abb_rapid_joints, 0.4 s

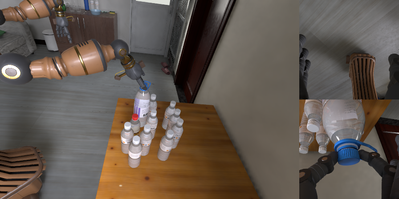R joints 42 26 55 15 -68 -76, 758 -534 1030, 50 -19 -85, 46 89 7, 27, tips 0 -25 145, 23 78 145, 0 20 147, -23 78 145. L joints 49 0 57 0 -106 90, 701 235 1036, 0 0 -100, 0 -100 0, 126, tips 0 76 145, 23 -74 147, 0 -74 147, -23 -74 147. Torso joints 904. Camera 288 -963 1475, 60 47 -65, 69 -71 11
T_ROB_R: MoveAbsJ [42.3,25.8,55.3,15.5,-67.8,-75.7], vmax, fine, tool0;
T_ROB_R: g_MoveTo 27.2;
T_ROB_R: Set_thumb [0.0,-24.7,144.5];
T_ROB_R: Set_index [23.0,78.2,145.5];
T_ROB_R: Set_middle [0.0,20.3,146.6];
T_ROB_R: Set_ring [-23.0,78.2,145.5];
T_ROB_L: MoveAbsJ [49.3,0.0,56.7,0.0,-106.0,90.0], vmax, fine, tool0;
T_ROB_L: g_MoveTo 126.1;
T_ROB_L: Set_thumb [0.0,75.8,144.8];
T_ROB_L: Set_index [23.0,-74.1,146.5];
T_ROB_L: Set_middle [0.0,-74.1,146.5];
T_ROB_L: Set_ring [-23.0,-74.1,146.5];
Set_torso [904.2];

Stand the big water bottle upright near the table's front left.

T_ROB_R: MoveAbsJ [41.4,26.0,57.9,15.6,-69.2,-75.0], vmax, fine, tool0;
T_ROB_R: g_MoveTo 12.1;
T_ROB_R: Set_thumb [0.0,-1.0,134.8];
T_ROB_R: Set_index [23.0,78.0,145.6];
T_ROB_R: Set_middle [0.0,-14.5,128.6];
T_ROB_R: Set_ring [-23.0,78.0,145.6];
T_ROB_L: MoveAbsJ [48.8,0.2,57.7,0.2,-106.4,89.9], vmax, fine, tool0;
